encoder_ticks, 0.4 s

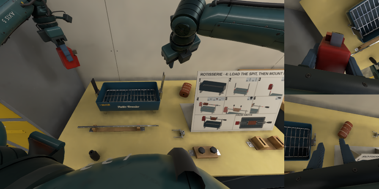R joints 109 12 -91 91 73 -86 -139, 538 15 297, 59 -1 -81, 50 -78 37, 35. L joints 103 71 -77 76 -89 113 -19, 446 502 296, 4 -4 -100, -43 -90 2, 52. Torso joints 390. Base. Head 18 44. Camera 108 26 502, 68 22 -69, 31 -95 0
3287,2185,1015,3085,2878,1065,468,35,3219,2858,1170,2918,1030,3331,1833,52,390,0,0,2048,2252,2549

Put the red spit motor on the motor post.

3288,2185,1016,3082,2879,1065,465,35,3248,2936,1118,3055,1128,3297,1467,42,388,0,0,2048,2251,2548
